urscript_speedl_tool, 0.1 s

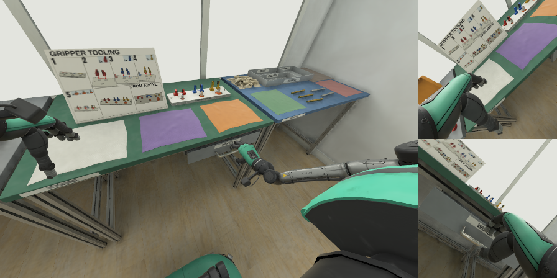R 163 518 440, -28 78 57, -35 -63 69, 36, tips 15 22 124, 21 73 125, 4 75 126, -13 74 122, -27 76 109. L -340 290 223, 0 100 0, 24 0 -97, 96, tips 15 12 123, 21 -105 124, 4 -106 125, -12 -107 121, -27 -101 104. Base. Head -26 35. Camera 1261, 5 69 72, 100 -7 0

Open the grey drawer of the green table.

speedl(in_tool([-0.009, 0.001, 0.103, 0.00, 0.00, 0.00]), a=5) # right
rq_move(153) # right
set_thumb([0.000, 0.000, 0.000]) # right
set_index([0.000, 0.000, 0.000]) # right
set_middle([0.000, 0.000, 0.000]) # right
set_ring([0.000, 0.000, 0.000]) # right
set_little([0.000, 0.000, 0.000]) # right
speedl(in_tool([0.000, 0.000, 0.000, 0.00, 0.00, 0.00]), a=5) # left
rq_move(0) # left
set_thumb([0.000, 0.000, 0.000]) # left
set_index([0.000, 0.000, 0.000]) # left
set_middle([0.000, 0.000, 0.000]) # left
set_ring([0.000, 0.000, 0.000]) # left
set_little([0.000, 0.000, 0.000]) # left
set_base([0.000, 0.000, 0.00])
set_head([0.00, 0.00])
